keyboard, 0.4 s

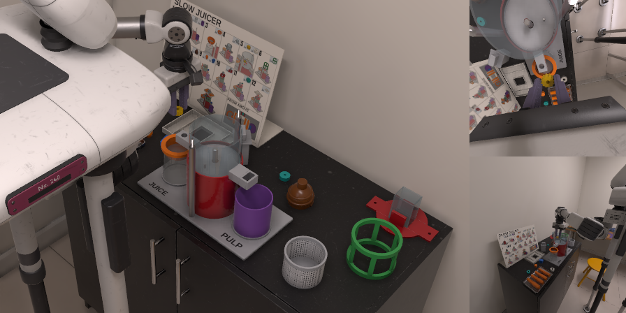R -90 1006 1327, 0 100 1, -68 1 -73, 25. Base. Camera 1267, 3 66 75, 100 -5 0

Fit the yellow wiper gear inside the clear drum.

> d22 r25 s28 e31 x4
